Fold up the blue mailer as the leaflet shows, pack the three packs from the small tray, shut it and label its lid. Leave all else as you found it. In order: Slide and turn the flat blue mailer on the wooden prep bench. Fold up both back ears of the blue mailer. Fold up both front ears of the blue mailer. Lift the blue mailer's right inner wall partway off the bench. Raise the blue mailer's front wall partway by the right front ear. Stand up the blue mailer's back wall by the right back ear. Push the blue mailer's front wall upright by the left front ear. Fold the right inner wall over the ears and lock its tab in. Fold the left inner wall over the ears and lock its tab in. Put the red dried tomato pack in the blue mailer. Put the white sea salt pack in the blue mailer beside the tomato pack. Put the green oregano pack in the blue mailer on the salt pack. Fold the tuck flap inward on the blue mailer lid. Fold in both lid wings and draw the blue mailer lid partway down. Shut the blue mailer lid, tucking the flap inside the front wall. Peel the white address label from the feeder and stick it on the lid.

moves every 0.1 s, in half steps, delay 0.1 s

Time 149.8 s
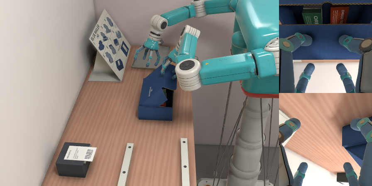C535 R497728643469593481519486403100t500443623i557500623m500557623r443500623e574676694 L527713590458591505555530422060t500537623i537500623m500463623r463500623e540670516

R444500482522472490500 Li501500500
R446502475520474491500
R454508458517474494500
R465516437514474496500
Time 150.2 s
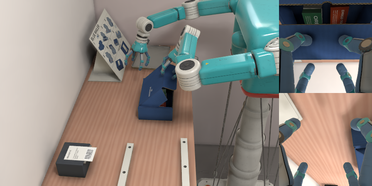C535 R487729639478597488535497406100t500443623i557500623m500557623r443500623e563673682 L526713590458591505555530422060t500537623i537500623m500463623r463500623e540670516

R473522418511472501500
R477526405507474504500
R482528399505476503500
R485528403505476503500
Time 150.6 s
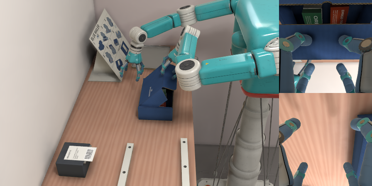C535 R481735620480597491553503416100t500443623i557500623m500557623r443500623e555674662 L526713590458591505555530422060t500537623i537500623m500463623r463500623e540670516

R492528421505482503500
R504526451503492503500 Lt500501500
R513520478
R519510493 Li499500500
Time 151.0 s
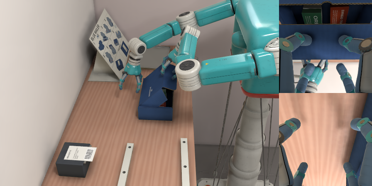C535 R480742606479597491562507422100t500443623i557500623m500557623r443500623e553675644 L526713590458591505555530422060t500537623i537500623m500463623r463500623e540670516

R518500497
R510496499499500498500
Ri501500500
Lt500499500
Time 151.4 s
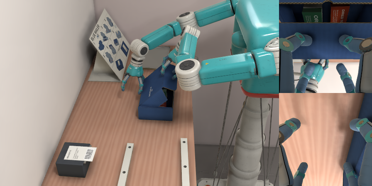C535 R482742605480598491563506422100t500443623i556500623m500557623r443500623e554677647 L526713590458591505555530422061t500537623i537500623m500463623r463500623e540670516

hold
L502506501499500504500
Ri502500500 L505516505500498508500
L510522506501498510500
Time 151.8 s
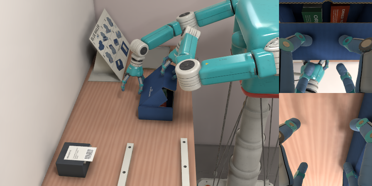C535 R482742605480597491563506422100t500443623i556500623m500557623r443500623e554677647 L526714590456590505555531422060t500537623i536500623m500463623r463500623e540670516

L510524508503498510500i502500501
Ri502500500 L508526506501498512500i504500501
L503526505502500516500i504500501
L499526502503500518500i504500501
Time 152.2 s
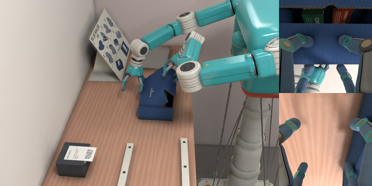C535 R482742605480597491563506422100t500443623i556500623m500557623r443500623e554677647 L528720592449586505553536423060t500537623i535500623m500463623r463500623e541673518

L496526501502500516500i504500501
L492526502502500516500i504500501
L488526501502498516500
Ri503500499 L490518501501498512500
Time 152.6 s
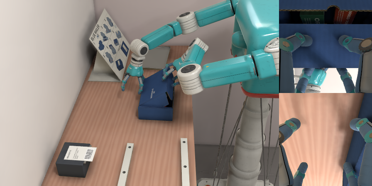C535 R482742605480597491563506422100t500443623i556500624m500557623r443500623e554677647 L527726592438578507547544424060t500537623i537500623m500463623r463500623e543677518

L494508500
Li501500501
hold
Li500500501
L501506502i499500501r501500500
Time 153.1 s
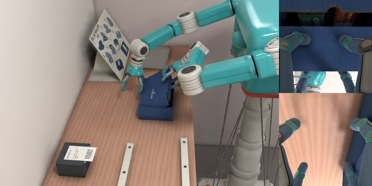C535 R482742605480597491563506422100t500443623i556500623m500557623r443500623e554677647 L526727592436577507546545424060t500537623i539500623m500463623r463500623e543677518

L507516502500500506500
L509524504501500504500i498500501
L507526502501500496500
Ri504500499 L502524501498500486500i497500500
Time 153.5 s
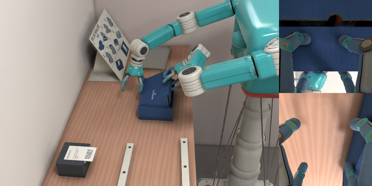C535 R482742605480597491563506422100t500443623i556500623m500557623r443500623e554677647 L528731593436577508546545423061t500537623i540500624m500463623r462500623e544680519

L502520501496498478500e500502500
L504516499497498472500i495500499m500502499r502500499
L506512498496500468500
L508510498495500466500i495500499r503500500
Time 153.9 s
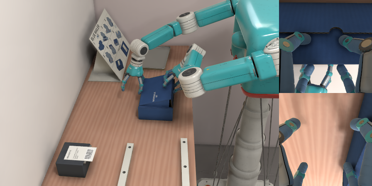C535 R482742605480597491563506422100t500443623i557500623m500557623r443500623e554677647 L529735593449586506552536423061t500537623i538500624m500463623r462500623e544680519

Ri503500500 L512510499495500466500i498500499r503500500
L512508499495500464500i501500499m500502500
Ri499500500 L512508499497500464500i502500500
Ri498500500 L512508499497500466500
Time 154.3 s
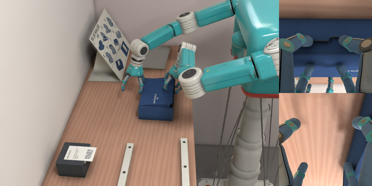C535 R482742605480598491562506422100t500443623i559500623m500557623r443500623e554677647 L531737592476597502560517422060t500537623i536500623m500464623r462500623e545681519

L510508499496500468500m500501501
Ri498500500 L508510498497498472500m500499501r503500500
L506516498498500476500r503500500
R502498499 L504514499498500484500r500500501
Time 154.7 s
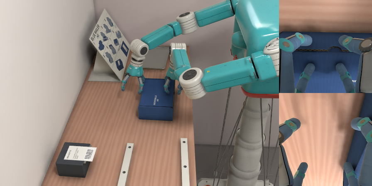C535 R482742605480598491562506422100t500443623i557500623m500557623r443500623e554677647 L533740592497600500562502422060t500537623i537500623m500463623r465500623e546683520

Lr498500500
hold
hold
R509462518497502503500t500505500i494500500m500494500r506500500 L500462484500502500500t500505500i505500500m500495501r493500501
R518430537495502505500t500512500i487500500m500487500r513500500e504478588 L496424468500504500500t500512500i512500500m500486500r483500500
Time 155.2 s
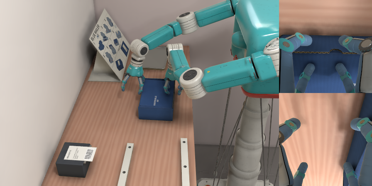C535 R483742605480597491562506422100t500443623i557500623m500557623r443500623e554676651 L533740592500600500562500422061t500537623i537500623m500463623r464500623e545682519

R527422542497498503500i487500500m500487500r513500500e506470587 L477424452501502504500m500488500r487500500
R534434528499492498500t500508500i487500500m500488500r512500500 L461452438500498506500m500493500r493500500
R537442515504484493500t500504500i495500500m500495500r505500500 L443472422502494508500m500498500
R541452506510478489500t500504500i495500500m500495500r505500500 L435486418502492508500
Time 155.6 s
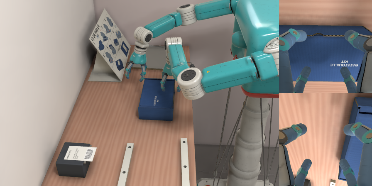C535 R488727613479597489565505424074t500455623i542500623m500543623r458500623e555670665 L527727580497600501562503422083t500548623i548500623m500452624r451500623e541677506

R545454505511474487500t500504500 L433494416503490510500e497486424
R549454504511472487500t500505500 L431494417503490512500
R547454504509472487500t500506499i492500499m500491499r509500499 L433494416503492510500
R546456503511472487500t500502500i499500500m500499500r501500500 L433494416503492510500
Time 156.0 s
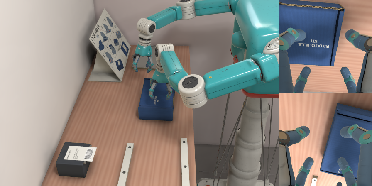C535 R498717614490599494579504439065t500460623i539500623m500539623r461500623e555665669 L511726562489599502567509426084t500548623i548500623m500452624r451500623e542674491

R546458503511474487500 L433494416503492512500
R544460503509476487500i503500501 L433494416503492512500
R528474503506484492500 L433494416503492510500
L431494419504490509500
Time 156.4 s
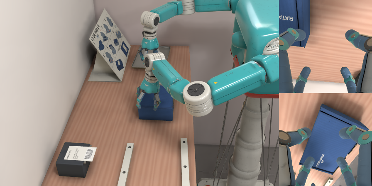C535 R507710615499600499588501453063t500462623i538500623m500538623r462500623e555661670 L498725545483598504570515430084t500548623i548500623m500452624r451500623e544673481

R502498499 L431494417505490511500
L433494416503492512500
L433492416503492510500
L433492418503492510500
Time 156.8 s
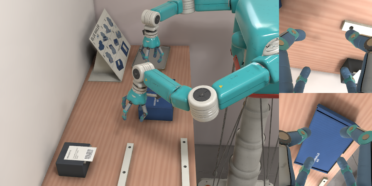C535 R508709615500600500590500456063t500461623i539500623m500538623r462500623e555660670 L481724525474597505573523436084t500548623i548500623m500452624r451500623e547671471

L433494418503490512500e503488487
L433494418503490512500
L430492415503492512500
L433494418503492510500
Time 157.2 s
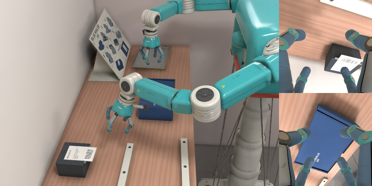C535 R508709615500600500590500456063t500461623i539500623m500538623r462500623e555660670 L465724506467594505576530442084t500548623i548500623m500452624r451500623e547669470

L431494419503490510500
L434492422503492510500
L463494452502496508500
L489496482
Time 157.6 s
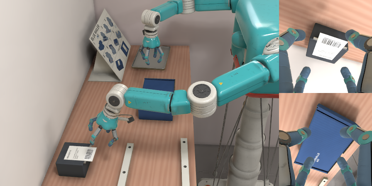C535 R507709615500600500590500456063t500461623i539500623m500538623r462500623e555660670 L452723491461592505577535447084t500548623i548500623m500452624r451500623e544667475

hold
hold
hold
hold
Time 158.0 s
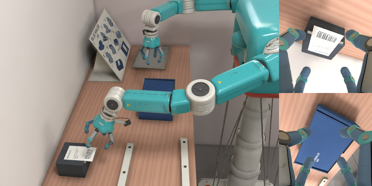C535 R507709615500600500590500456063t500461623i539500623m500538623r462500623e555660670 L451723489460591505576537447084t500548623i548500623m500452624r451500623e544667476

L504496501
hold
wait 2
Lt500490500i511500500m500509500r489500500
Lt500486500i510500500m500512501r490500500
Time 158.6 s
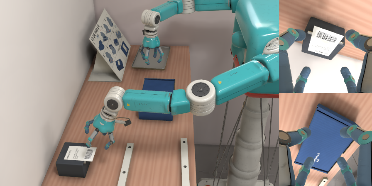C535 R507709615500600500590500456063t500461623i539500623m500538623r462500623e555660670 L451723489460591505576537447080t500546623i551500623m500453624r449500624e544667476

Li518500497m500508503r482500497
Li518500496m500515499r482500496
Li516500495m500517497r484500495
Li512500496m500517496r488500496
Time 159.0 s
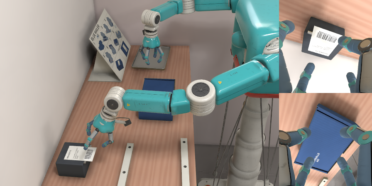C535 R508709615500600500590500456063t500461623i539500623m500538623r462500623e555660670 L451723489460591505576537447052t500535623i571500620m500470624r428500620e544667476

Li509500497m500514497r491500497
Lm500513497r493500498
Li505500499m500512497r494500498
Li505500498m500512496r494500497
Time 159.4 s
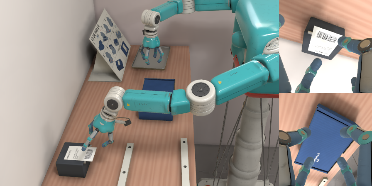C535 R508709615500600500590500456063t500461623i539500623m500538623r462500623e555660670 L451723489460591505576537447037t500535623i579500618m500484621r419500617e544667476

Li505500498m500512495r494500497
Li505500498m500512495r494500498
L502498499500498500500i501500500m500504499r499500500
L499504498508488506500i501500500m500504499r498500499
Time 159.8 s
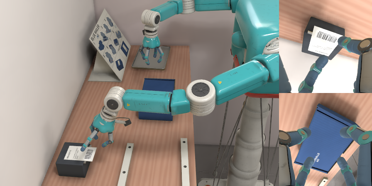C535 R508709615500600500590500456063t500461623i539500623m500538623r462500623e555660670 L451723489460591505577537448023t500534623i586500615m500498616r412500614e544667476

L496510499513480511500i502500499m500504498r498500498
L495514495516476514500
L494514500518476514500i502500499m500504497
L496514499518476514500i502500499m500504498
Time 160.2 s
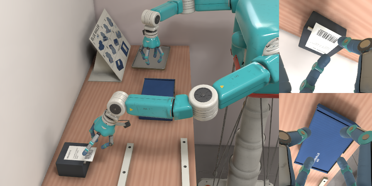C535 R508709615500600500590500456063t500461623i539500623m500538623r462500623e555660670 L449726488451587507580548463020t500534623i587500615m500501614r410500613e546670473

L494514500518476514500i502500499m500504498
L493518498517478516500i502500499m500504498
L494522500515480517500i502500499
L494534500511486520500
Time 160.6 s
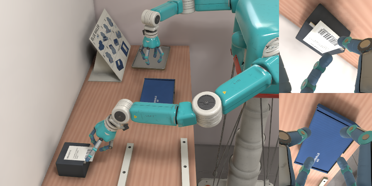C535 R508709615500600500590500456063t500461623i539500623m500538623r462500623e555660670 L447731488439579508578561486015t500534623i590500613m500506611r410500613e550677470

L490542501507494521500t500499499
L490538501504498515500t500498499
L488526501501500510500t500498499
L488516503t500498499
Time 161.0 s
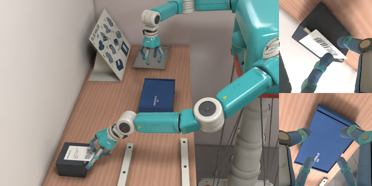C535 R507709615500600500590500456063t500461623i539500623m500538623r462500623e555660670 L444739488430571509570570490013t500533622i591500613m500507611r410500613e551683473

L490510503
L494504502t500499499
Lt500499499
hold
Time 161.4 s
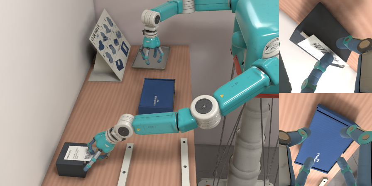C535 R508709615500600500590500456063t500461623i539500623m500538623r462500623e555660670 L443741489430571509570571490011t500531621i591500613m500507611r410500612e550683477

Lt500499499
Lt500504500
Lt500492498
Lt500498503
Lt500494500
Lt500492498
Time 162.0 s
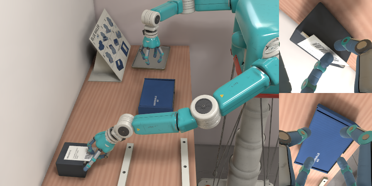C535 R508709615500600500590500456063t500461623i539500623m500538623r462500623e555660670 L443741489430571509570571490007t500527621i591500613m500507611r410500612e550683477

Lt500492498
Lt500492498
Lt500492497
Lt500492497
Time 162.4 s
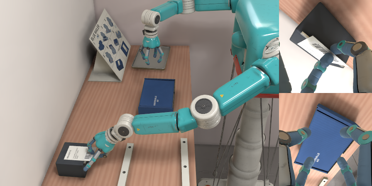C535 R508709615500600500590500456063t500461623i539500623m500538623r462500623e555660670 L443741489430571509570571490000t500518619i591500613m500507611r410500613e550683477

Lt500492497m500500499
Lt500492497m500501499
Lm500502498
Lm500503498
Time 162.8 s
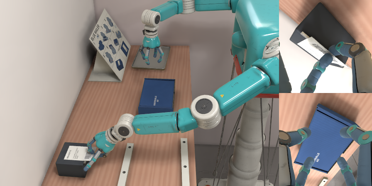C535 R508709615500600500590500456063t500461623i539500623m500538623r462500623e555660670 L443741489430571509570571490000t500515619i591500613m500505611r410500612e550683477

L500496500
L500488500m500503499
L498480501
L498478501
L498478501
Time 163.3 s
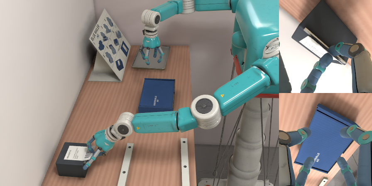C535 R508709615500600500590500456063t500461623i539500623m500538623r462500623e555660670 L442738489430571509570571490000t500515619i591500613m500506612r410500612e550682476

L498474501
L498468501e495482489
L498468501
L498466501
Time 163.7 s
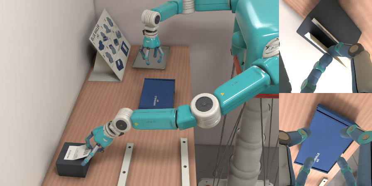C535 R508709615500600500590500456063t500461623i539500623m500538623r462500623e555660670 L441733489430571509570571490000t500514619i591500613m500505612r410500612e549680474

L502456499
L508446500
L512440499
L512444499
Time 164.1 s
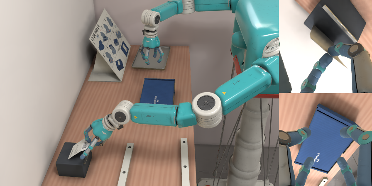C535 R508709615500600500590500456063t500461623i539500623m500538623r462500623e555660670 L442722489430571509570571490000t500514619i591500613m500505612r410500612e550675469

L506464500
hold
L502496499
hold
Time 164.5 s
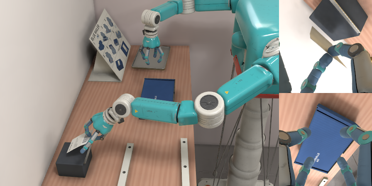C535 R507709615500600500590500456063t500461623i539500623m500538623r462500623e555660670 L442718489430571509570571490000t500514619i591500613m500505612r410500612e550673467

L509498502
L541496516
L578494531
L598494537
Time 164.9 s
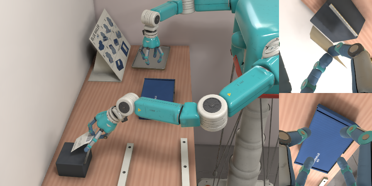C535 R507709615500600500590500456063t500461623i539500623m500538623r462500623e555660670 L448718491430571509570571490000t500514619i591500613m500505612r410500612e552674464

L601492540
L600492542
L598494543e536500464
L600494542
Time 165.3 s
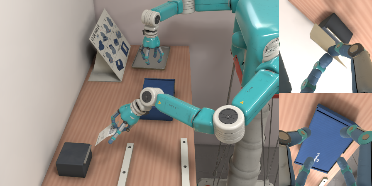C535 R507709615500600500590500456063t500461623i539500623m500538623r462500623e555660670 L472716501429570508570571490000t500514619i591500613m500505612r410500612e565676450

L600494542
L596494545
L591494549
L580494554
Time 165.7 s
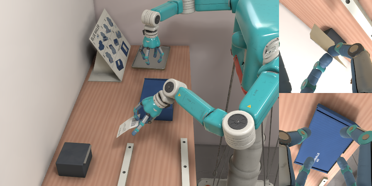C535 R508709615500600500590500456063t500461623i539500623m500538623r462500623e555660670 L493716511429570509570571490000t500514619i591500613m500505612r410500612e570678446

L572496562
L562496573
L553498579e467530548
L541498587
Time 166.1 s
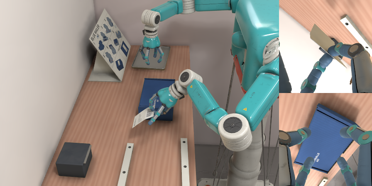C535 R508709615500600500590500456063t500461623i539500623m500538623r462500623e555660670 L506715526429570509570571490000t500514619i591500613m500505612r410500612e566685453

L532498593499500498500
L528498600
L525498603
L523500604e462520601
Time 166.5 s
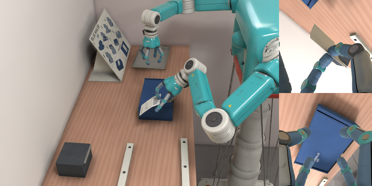C535 R508709615500600500590500456063t500461623i539500623m500538623r462500623e555660670 L512716548430571509570571490000t500514619i591500613m500505612r410500612e557692473

L523500604
L520498602
L523498604
L523498604e489502602
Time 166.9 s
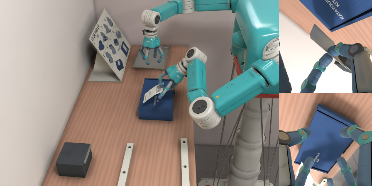C535 R508709615500600500590500456063t500461623i539500623m500538623r462500623e555660670 L515716567430571508570571490000t500514619i591500613m500505612r410500612e552695490

L523500604e495496600
L521502596e504496594
L520508586e509498582
L518524555
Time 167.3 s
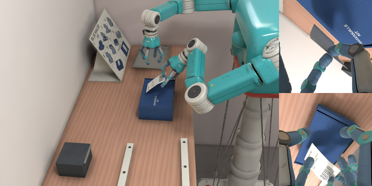C535 R508709615500600500590500456063t500461623i539500623m500538623r462500623e555660670 L520717591430571508570571490000t500514619i591500613m500505612r410500612e551694516

L517540525
L514548505
L512548497
L508530498
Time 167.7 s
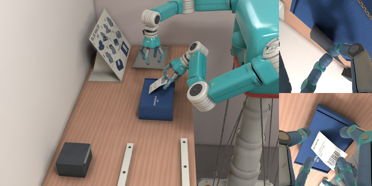C535 R508709615500600500590500456063t500461623i539500623m500538623r462500623e555660670 L523727594430571509570571490000t500514619i591500613m500505612r410500612e555699518

L504510499
hold
hold
R496528478t500503500i496500500m500497500r503500500 L502508499
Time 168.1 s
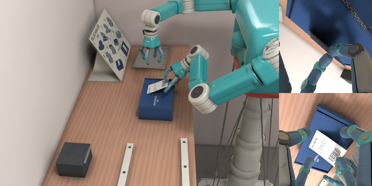C535 R508709615500600500590500456063t500461623i539500623m500538623r462500623e555660670 L523729594430571509570571490000t500514619i591500613m500505612r410500612e555700518

R493560456t500512500i488500500m500489500r511500500 L502518499
R493574448499498498500t500512500i488500500m500488500r512500500 L501522498
R493572448t500512500i487500500m500488500r512500500 L504520499
R499570449499500496500t500504499i494500498m500495499r505500499 L504520499
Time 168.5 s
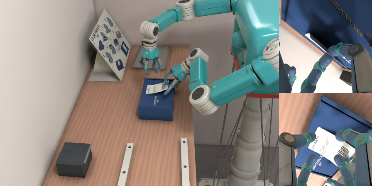C535 R506724605501600500590499457040t500474623i527500624m500527623r473500623e553668659 L523734594430571509570571490000t500514619i591500613m500505612r410500612e557701517

R506564453500500492500t500514494i480500491m500481492r519500492 L502520499e501502496
R507540469t500502499i497500499m500497499r503500499 L502512499
R503512489499500498500t500510497i486500495m500486495r514500495
Rt500496503i506500504m500505504r495500504
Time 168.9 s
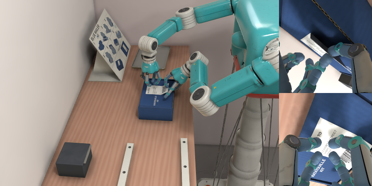C535 R506733598505600500590495457021t500482621i516500620m500517620r484500620e553672651 L523737594430571509570571490000t500514619i591500613m500505612r410500612e557702517

Rt500502500i496500499m500495499r505500499
R502500499t500495503i508500504m500507504r493500504
R504516499m500505502
R506534500r494500502
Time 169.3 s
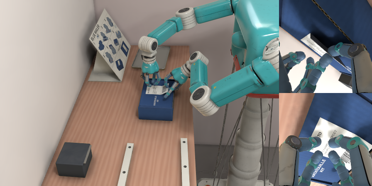C535 R507735598505600500590495457025t500480623i519500622m500519622r481500623e553673651 L523737594430571509570571490000t500514619i591500613m500505612r410500612e557702517

R506536500
R504526499501500502500t500499500
R504514499500500506500
R506514498501500512500i501500500
